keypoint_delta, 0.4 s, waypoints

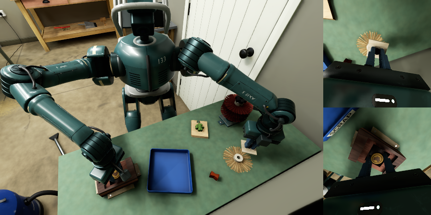R -170 579 185, 0 100 0, -38 0 -93, 33. L 348 552 282, 0 100 0, 96 0 -26, 13. Base. Camera 638, 0 75 66, 100 0 0

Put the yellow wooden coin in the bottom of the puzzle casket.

R500524500498501496502501504 L500500500488500503512500497 B500500500
